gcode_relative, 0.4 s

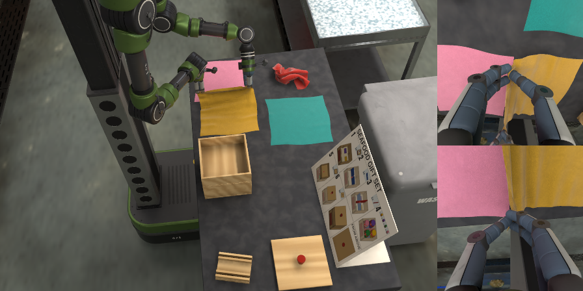R 229 98 88, 0 0 -100, 0 -100 0, 0, tips 0 -5 146, 12 2 147, -12 5 148. L 446 97 88, 0 0 -100, 1 -100 0, 0, tips 0 7 147, 12 -6 148, -12 -6 148. Base. Camera 300 -1272 1566, -1 58 -81, 99 -8 -7

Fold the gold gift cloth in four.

T1 G91 G1 X0.2 Y24.0 Z-21.3 A0.0 B0.0 C0.0 S0.4
T2 G91 G1 X-0.3 Y24.1 Z-19.8
